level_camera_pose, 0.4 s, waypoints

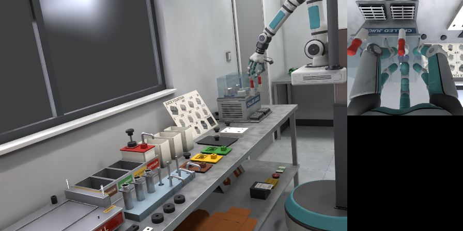R 515 275 2271, -35 91 23, -94 -34 -8, 38, tips 0 -41 147, 39 -12 147, 17 24 149, 6 -9 126, -26 -9 147. Base. Camera 616, -3 21 98, 99 14 0
R629569818465591523406466492038t500500500i500500500m500500500r500500500l500500500 B500500500

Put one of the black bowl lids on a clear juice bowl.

R615577784474595517404475492039m500500498r501499500l499500499
